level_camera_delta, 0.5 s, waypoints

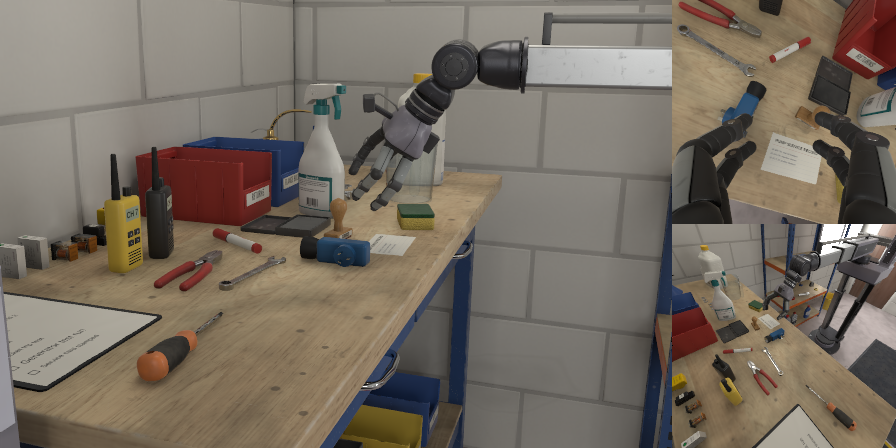R 52 237 1209, -54 81 22, -4 -29 96, 69, tips 18 -43 147, 18 43 147, -18 43 147, -18 -42 147. Camera 1256, 0 24 97, 100 -1 0

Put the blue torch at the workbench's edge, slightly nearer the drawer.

R426495460468543516499t500500500i500500500m500500500r500500500
